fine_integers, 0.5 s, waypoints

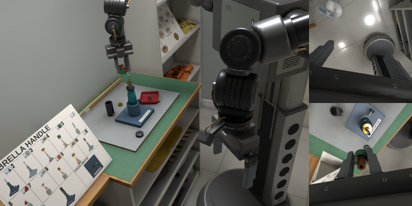R 505 -316 305, 1 0 -100, -100 8 -1, 27. L 453 442 382, 0 0 -100, 0 -100 0, 110. Base. Camera 757 845 902, -26 -79 -56, -92 37 -10
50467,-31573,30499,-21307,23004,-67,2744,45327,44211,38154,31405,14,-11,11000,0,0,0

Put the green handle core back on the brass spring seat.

47593,-34940,29699,-21351,23069,-94,1760,45370,44226,38137,31413,12,-3,11000,-37,0,0
